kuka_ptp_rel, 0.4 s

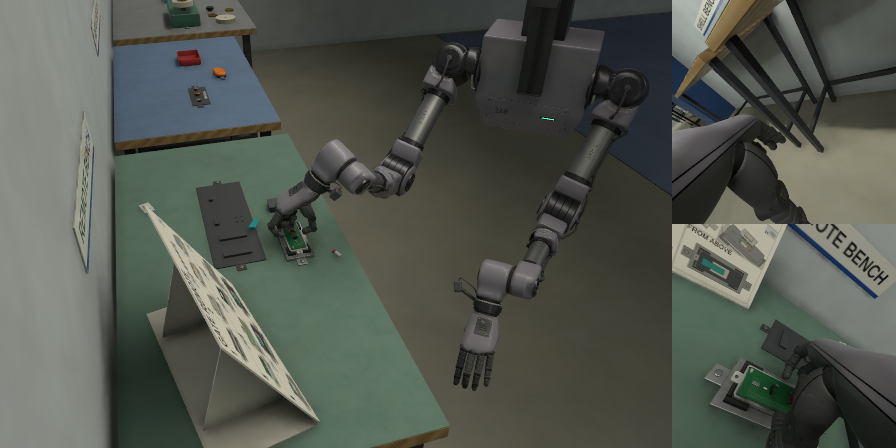R joints 37 12 85 -19 -96 46, 601 -442 821, 3 0 -100, 54 -84 2, 26, tips 15 18 108, 23 74 109, 5 44 74, -11 40 66, -27 37 59. L joints 27 -14 65 163 55 -172, 623 26 596, 0 0 -100, -100 -1 0, 96, tips 15 12 123, 26 -105 124, 5 -106 125, -16 -106 122, -40 -102 103. Torso joints 277. Base. Camera 1644 136 1673, -75 -33 -57, -41 91 0

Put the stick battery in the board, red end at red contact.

R: PTP_REL {A1 1.22, A2 -0.09, A3 1.13, A4 -0.25, A5 -1.69, A6 -1.08}
R: GRIP(26.0)
